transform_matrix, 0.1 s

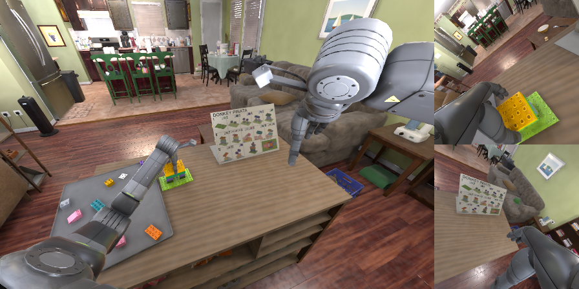R 437 7 427, 0 0 -100, 100 0 0, 96, tips 15 -12 123, 21 106 124, 4 106 125, -13 107 122, -28 104 102. L 508 488 102, 0 1 -100, -62 -79 -1, 80, tips 15 1 124, 23 -95 126, 6 -94 125, -10 -40 66, -21 -39 59. Base. Camera 72 40 661, 73 35 -59, 43 -90 0
right matrix: 0.001 1.000 -0.003 0.437 1.000 -0.001 -0.002 0.007 -0.002 -0.003 -1.000 0.427; gripper: 0.096; thumb: 0.015 -0.012 0.123; index: 0.021 0.106 0.124; middle: 0.004 0.106 0.125; ring: -0.013 0.107 0.122; little: -0.028 0.104 0.102
left matrix: 0.786 -0.618 -0.004 0.508 -0.618 -0.786 0.010 0.488 -0.009 -0.005 -1.000 0.102; gripper: 0.080; thumb: 0.015 0.001 0.124; index: 0.023 -0.095 0.126; middle: 0.006 -0.094 0.125; ring: -0.010 -0.040 0.066; little: -0.021 -0.039 0.059
base: 0.000 0.000 0.000

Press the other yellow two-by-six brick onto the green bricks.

right matrix: 0.001 1.000 -0.002 0.437 1.000 -0.001 -0.003 0.007 -0.003 -0.002 -1.000 0.427
left matrix: 0.786 -0.618 -0.003 0.508 -0.618 -0.786 0.004 0.488 -0.005 -0.001 -1.000 0.099; thumb: 0.015 0.000 0.124; ring: -0.010 -0.041 0.066
